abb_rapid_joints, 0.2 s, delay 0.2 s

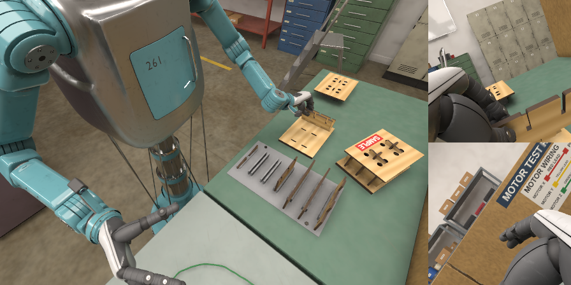R joints -34 24 13 122 22 6 102, 382 -329 1227, 76 63 16, 65 -76 -4, 96, tips 15 -12 123, 21 106 124, 4 106 125. L joints 19 33 -46 85 -29 -89 127, 470 400 1013, 46 32 -83, -15 -89 -43, 1, tips 15 -38 124, 21 -53 126, 4 -54 125. Torso joints 553. Base. Camera 500 -379 1587, -36 56 -74, 85 52 -2
T_ROB_R: MoveAbsJ [-34.5,23.8,13.3,122.3,22.2,6.4,102.1], vmax, fine, tool0;
T_ROB_R: g_MoveTo 96.0;
T_ROB_R: Set_thumb [15.0,-12.0,123.1];
T_ROB_R: Set_index [21.2,105.6,124.3];
T_ROB_R: Set_middle [4.0,106.3,125.3];
T_ROB_L: MoveAbsJ [18.5,33.1,-46.2,85.4,-29.2,-89.2,127.1], vmax, fine, tool0;
T_ROB_L: g_MoveTo 1.0;
T_ROB_L: Set_thumb [14.7,-37.5,124.2];
T_ROB_L: Set_index [20.9,-53.0,125.6];
T_ROB_L: Set_middle [3.7,-53.9,125.0];
Set_torso [553.3];
Set_base [0.0,0.0,0.0];

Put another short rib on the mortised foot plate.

T_ROB_R: MoveAbsJ [-34.5,23.8,13.3,122.4,22.2,6.4,102.1], vmax, fine, tool0;
T_ROB_L: MoveAbsJ [19.5,29.1,-49.2,73.2,-31.3,-83.1,134.0], vmax, fine, tool0;
T_ROB_L: g_MoveTo 0.0;
T_ROB_L: Set_thumb [16.5,-53.1,118.8];
T_ROB_L: Set_index [19.9,-41.2,120.8];
T_ROB_L: Set_middle [4.4,-49.6,122.5];
